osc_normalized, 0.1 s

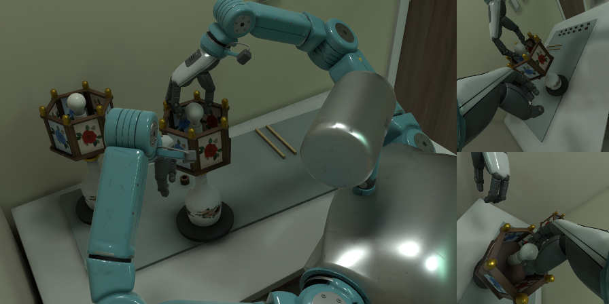R 561 -54 349, -2 -1 -100, 75 66 -3, 35, tips 14 22 124, 24 72 126, 7 72 125. L 499 140 312, 0 0 -100, -50 87 0, 24, tips 15 -27 124, 24 -66 125, 6 -66 125. Base. Camera 2 682 927, 43 -67 -60, -86 -51 -5

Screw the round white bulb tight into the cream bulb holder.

[-0.003, 0.000, -0.001, -0.002, 0.003, -0.303, 0.58, 0.000, 0.000, 0.000, 0.000, 0.000, 0.000, 0.000, 0.000, 0.000, 0.000, 0.000, 0.000, 0.000, 0.000, 0.000, 0.50, 0.000, 0.000, 0.000, 0.000, 0.000, 0.000, 0.000, 0.000, 0.000, 0.000, 0.000, 0.000]
